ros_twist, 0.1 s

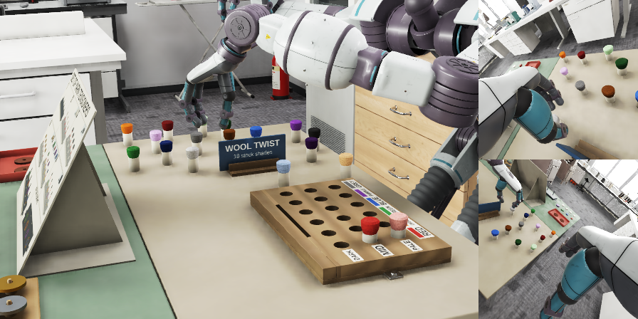R 470 -364 1157, 0 0 -100, 100 0 0, 119, tips 21 -14 152, 30 130 154, 6 130 155. L 808 -33 968, -1 0 -100, -48 88 0, 39, tips 21 -28 153, 34 -88 155, 9 -88 154. Base. Camera 1621 1328 1366, -52 -80 -30, -83 55 -4

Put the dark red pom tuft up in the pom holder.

right_twist: {linear: {x: 0.000, y: 0.000, z: 0.000}, angular: {x: 0.00, y: 0.00, z: 0.00}}
right_gripper: {position: 0.119}
right_thumb: {thumb_x: 0.000, thumb_y: 0.000, thumb_z: 0.000}
right_index: {index_x: 0.000, index_y: 0.000, index_z: 0.000}
right_middle: {middle_x: 0.000, middle_y: 0.000, middle_z: 0.000}
left_twist: {linear: {x: -0.020, y: -0.237, z: -0.004}, angular: {x: 0.00, y: 0.00, z: 0.00}}
left_gripper: {position: 0.040}
left_thumb: {thumb_x: 0.000, thumb_y: 0.000, thumb_z: 0.000}
left_index: {index_x: 0.000, index_y: 0.000, index_z: 0.000}
left_middle: {middle_x: 0.000, middle_y: 0.000, middle_z: 0.000}
cmd_vel: {linear: {x: 0.000, y: 0.000}, angular: {z: 0.00}}
